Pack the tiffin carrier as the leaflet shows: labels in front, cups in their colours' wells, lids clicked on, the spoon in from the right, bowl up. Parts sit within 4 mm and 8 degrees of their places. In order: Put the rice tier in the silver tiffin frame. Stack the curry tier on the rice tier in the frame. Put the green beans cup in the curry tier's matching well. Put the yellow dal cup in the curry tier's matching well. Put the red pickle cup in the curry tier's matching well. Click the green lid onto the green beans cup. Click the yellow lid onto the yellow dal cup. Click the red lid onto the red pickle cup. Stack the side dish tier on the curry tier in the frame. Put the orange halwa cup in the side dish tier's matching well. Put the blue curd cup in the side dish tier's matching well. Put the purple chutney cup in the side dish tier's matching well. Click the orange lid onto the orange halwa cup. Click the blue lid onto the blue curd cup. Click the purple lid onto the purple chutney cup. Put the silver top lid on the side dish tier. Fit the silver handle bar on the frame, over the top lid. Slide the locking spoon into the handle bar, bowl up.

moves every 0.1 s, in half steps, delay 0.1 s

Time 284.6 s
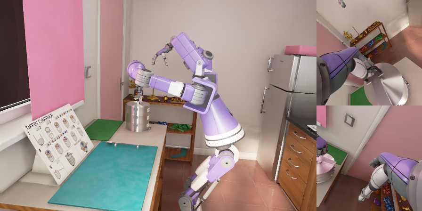C514 R509536742500600500405500531096t515488623i521606624m504606625r487607622e600517731 L473584684501600505484505401000t516460624i521448626m504452624r488448621e486545588

L499516497502500501500
L500516500
L502516501
L500518500
L498522499
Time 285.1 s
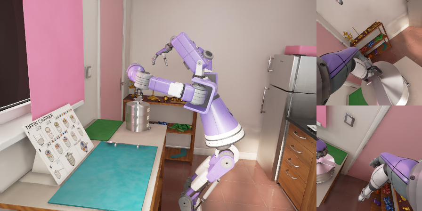C514 R509536742500600500405500531096t515488623i521606624m504606625r487607622e600517731 L473588684501600506484506402000t516460624i521448626m504452624r488448621e485548586

L500522500
L500520500
L500512500
hold
hold
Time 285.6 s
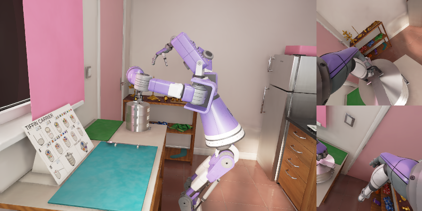C514 R509535742500600500405500531096t515488623i521606624m504606625r487607622e600517731 L473593684501600506484506402000t516460624i521448626m504452624r488448621e484551586

Lt501494498i499505498m500501500
Lt500498499i500502499
Lt500501500i500499500m500499500r500499500
Lt500501500i500498500m500498500r500498500
Lt500502500i500498500m500497500r500497500
Lt500502500i500497500m500497500r500497500
Lt500506500i500493500m500492500r500494500
Lt500511500i500488500m500486501r500491500
